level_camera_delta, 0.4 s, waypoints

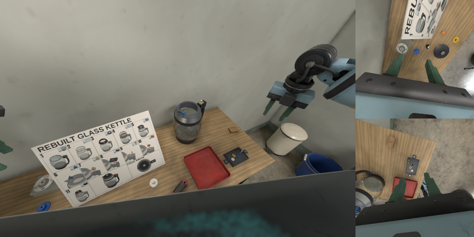R 382 339 350, 2 100 0, 79 -1 -62, 46. L -514 339 167, 0 100 -1, 54 -1 -84, 56. Base. Camera 640, 0 72 70, 100 0 0

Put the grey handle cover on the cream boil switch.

R500500501 L501500500 B487524500
